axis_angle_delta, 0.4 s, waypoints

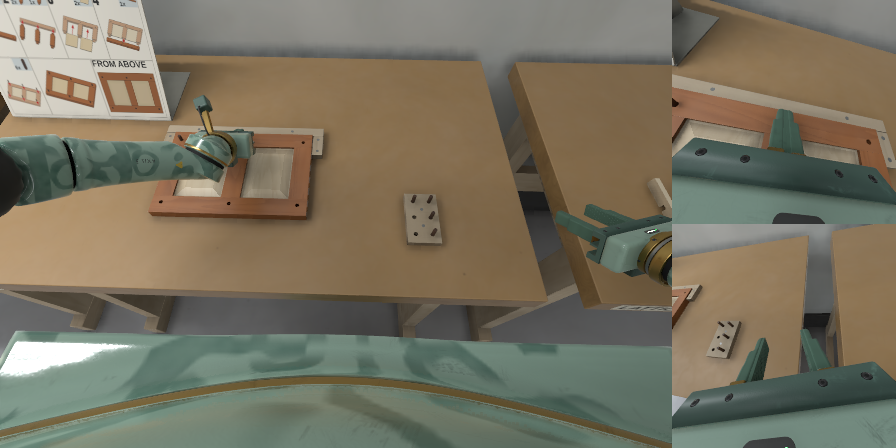R 366 -399 1007, 79 22 -58, 26 -97 -1, 46. L 626 241 909, 82 0 -57, -1 -100 0, 0. Base. Camera 96 1 1469, 47 1 -88, 2 -100 0

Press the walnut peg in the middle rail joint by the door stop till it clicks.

right position: 0.1 0.0 0.0
left position: -0.3 0.1 -1.3; rotation: -0.03 1.00 0.06 0.6
base: 0.0 0.0 0.0
